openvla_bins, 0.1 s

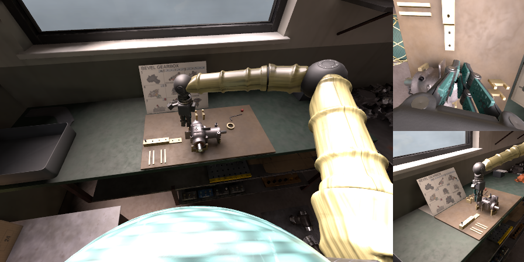R -55 -44 852, 0 66 75, 12 -75 65, 8. Base. Head -2 49. Camera 736, 0 -66 -75

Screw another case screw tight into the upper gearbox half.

128 128 128 128 130 131 0 128 128 128 128 128
